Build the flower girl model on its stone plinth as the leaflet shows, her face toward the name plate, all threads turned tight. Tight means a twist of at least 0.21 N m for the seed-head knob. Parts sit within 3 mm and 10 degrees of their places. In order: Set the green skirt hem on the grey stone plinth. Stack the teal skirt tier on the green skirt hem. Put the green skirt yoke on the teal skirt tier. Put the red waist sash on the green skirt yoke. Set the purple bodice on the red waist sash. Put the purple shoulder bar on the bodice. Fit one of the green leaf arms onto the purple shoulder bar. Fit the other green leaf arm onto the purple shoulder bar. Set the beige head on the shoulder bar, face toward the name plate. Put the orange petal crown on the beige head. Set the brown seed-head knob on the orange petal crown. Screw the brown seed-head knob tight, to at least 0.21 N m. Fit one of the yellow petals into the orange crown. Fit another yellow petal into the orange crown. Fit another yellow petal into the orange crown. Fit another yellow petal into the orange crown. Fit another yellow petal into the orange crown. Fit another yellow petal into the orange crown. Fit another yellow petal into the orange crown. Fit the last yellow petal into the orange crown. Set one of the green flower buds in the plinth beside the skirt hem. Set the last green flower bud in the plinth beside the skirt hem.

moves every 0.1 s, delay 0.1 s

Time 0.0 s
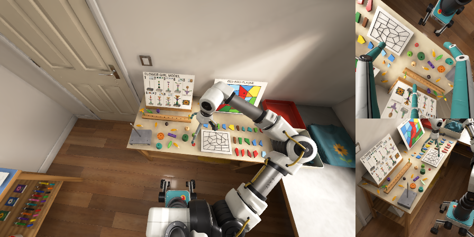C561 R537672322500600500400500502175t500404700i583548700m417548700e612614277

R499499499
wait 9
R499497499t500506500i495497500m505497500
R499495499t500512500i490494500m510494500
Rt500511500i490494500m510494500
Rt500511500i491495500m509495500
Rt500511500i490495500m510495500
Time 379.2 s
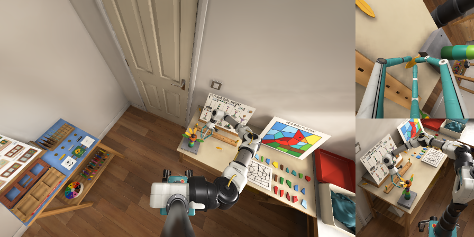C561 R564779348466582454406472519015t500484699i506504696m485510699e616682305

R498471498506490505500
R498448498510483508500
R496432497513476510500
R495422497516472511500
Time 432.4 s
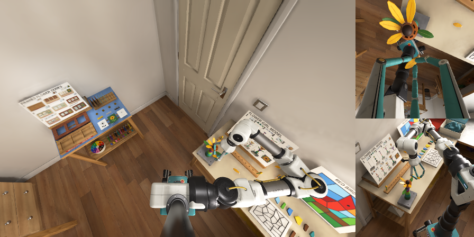C561 R567708292485598484560497420015t500483699i506504697m486509699e647656252

R488507520508459500500
R492517511507465500500
R496520505505476500500
R498516501503488500500
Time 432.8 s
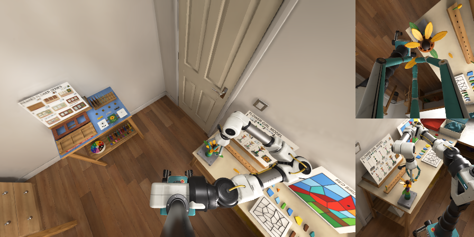C561 R564708301492599488592503461015t500483699i506504697m486509699e644658267

R499509499501496500500
hold
hold
R498500499
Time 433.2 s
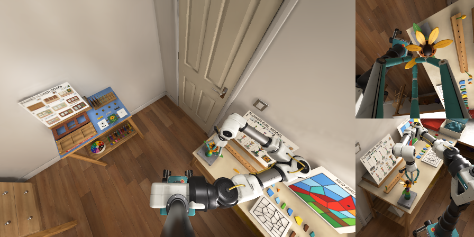C561 R564713301493599489596504472015t500483699i506504697m486509699e644659267

hold
hold
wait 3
R500499501500497499500
R502500503501494499500
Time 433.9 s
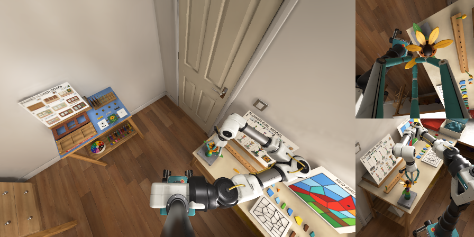C561 R564713301493599489596504471015t500483699i506504697m486509699e643659267

R502501504501493498500
R502501503501494498500
R501501502500496499500
R500501501
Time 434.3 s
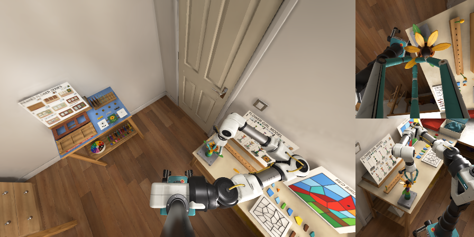C561 R565713303495599490598502479015t500483699i506504697m486509699e643660268

R500502500
R499502499
R499502499
R498502499
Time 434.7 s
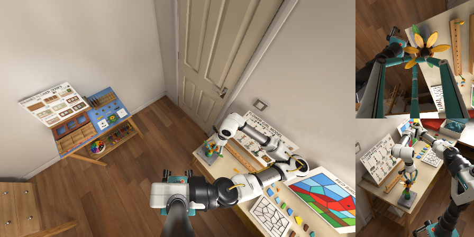C561 R565714303496599489598502480015t500483699i506504697m486509699e643660268

R498502499
R498502499
hold
Rt500506498m506491497
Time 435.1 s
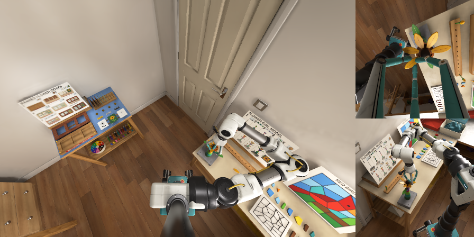C561 R565716303496599489598502480015t500483699i506504697m485509699e643660268

R499500499
hold
hold
R499498499
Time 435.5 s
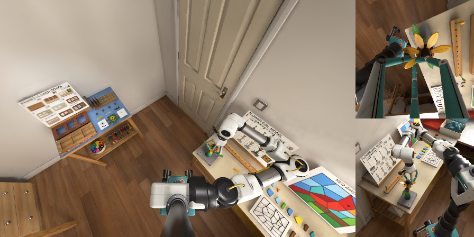C561 R565716303496599489598502480015t500483699i506504696m485508699e643660268

R498495499
R497493497
R495491496
R494492495
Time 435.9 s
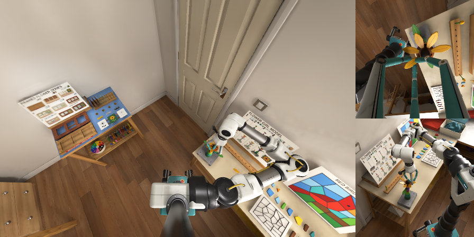C561 R565715303496599489598502480015t500483699i506504697m485508699e643660268

R494494495
R495497495
hold
Rt500506499m507493497
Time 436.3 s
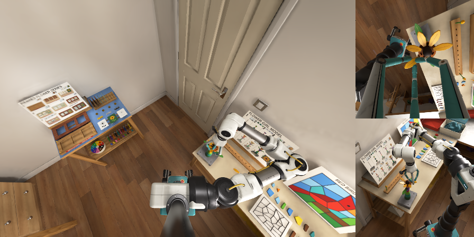C561 R564713302496599489598502480015t500483699i506504697m485508699e643660269

hold
hold
hold
hold
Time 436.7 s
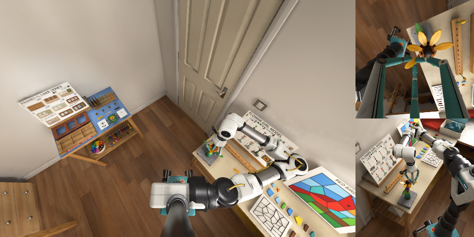C561 R564713301496599489598502480015t500483699i506504697m486509699e643660270

hold
R498493499499502500500
R500488499499506500500
R506485500496521500500
R513486501493537500500
R523490501491547500500
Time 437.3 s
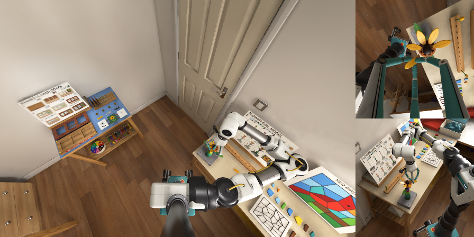C561 R564710301494599488596502471015t500483699i506504697m486509699e643659269

R530495502489550499500
R535502502488551498500
R538509502487550497500
R539517502486550496500
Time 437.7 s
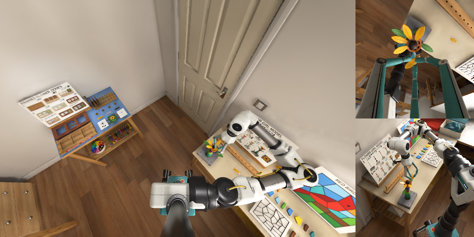C561 R574708302485597481562494422015t500483699i506504697m486509699e646657256

R538525502485549495500
R535533502484548495500
R532539502484546494500
R528543502483543493500
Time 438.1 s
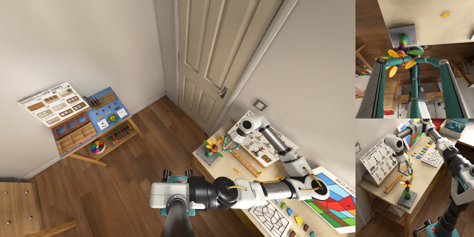C561 R587716303476594475506475403015t500483699i506504697m486509699e647656244

R524545501483541493500
R520547501483539493500
R517549501484537492500
R514549500484535492500
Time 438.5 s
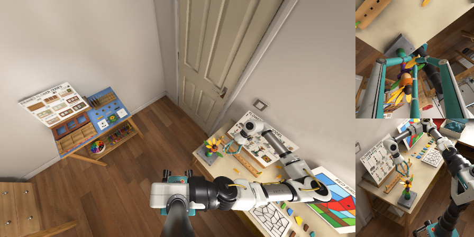C561 R596732303468590469456457421015t500483699i506504697m486509699e647656242

R511550500483534492500
R510550500483533492500
R508551500483531492500
R506551500483530491500
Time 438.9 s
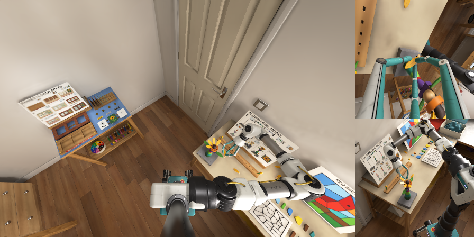C561 R600750304462586465425449458015t500483699i506504697m486509699e647660246

R504551500483529491500e496518522
R503551500483529491500
R503550500483528491500
R502545499485524492500
